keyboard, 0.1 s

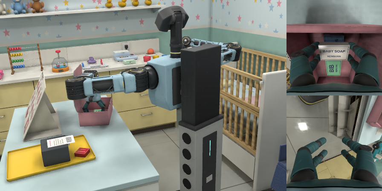R 165 487 1874, -48 86 -16, -81 -50 -29, 37, tips 19 -27 131, 19 27 131, -19 27 131, -19 -27 131. L -307 615 1522, 0 100 -1, -100 0 -1, 66, tips 19 41 131, 19 -42 131, -19 -42 131, -19 41 131. Base. Camera 1481, -2 32 95, 100 5 0

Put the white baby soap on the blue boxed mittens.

R> x1 L> x15
